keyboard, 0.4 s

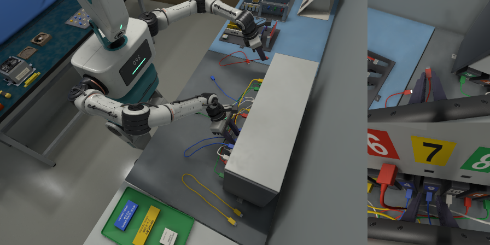R 125 905 444, 44 87 -23, -47 0 -88, 42. L 314 834 879, 47 88 2, 6 0 -100, 16. Base. Camera 968, -11 85 52, 99 13 0

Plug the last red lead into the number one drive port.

R> a34 r64 w18 q2 L> a42 r61 s57 e11 l1 x16
